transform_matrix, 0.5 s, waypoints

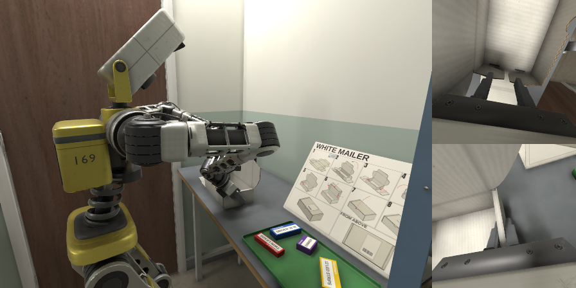R 454 -61 27, 64 -14 -75, -22 -98 0, 9. L 497 163 71, 2 0 -100, -97 23 -2, 46. Base. Camera -81 -677 455, 54 81 -23, 83 -56 -1
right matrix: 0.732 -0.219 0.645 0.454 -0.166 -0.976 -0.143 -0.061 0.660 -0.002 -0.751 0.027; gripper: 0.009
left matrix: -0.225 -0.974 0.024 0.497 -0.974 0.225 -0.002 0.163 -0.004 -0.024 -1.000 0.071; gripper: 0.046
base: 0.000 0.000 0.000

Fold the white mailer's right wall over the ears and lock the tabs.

right matrix: 0.734 -0.228 0.640 0.456 -0.175 -0.974 -0.145 -0.061 0.656 -0.005 -0.755 0.004; gripper: 0.006
left matrix: -0.240 -0.971 0.005 0.498 -0.971 0.240 -0.007 0.164 0.005 -0.006 -1.000 0.058; gripper: 0.047
base: 0.000 0.000 0.001
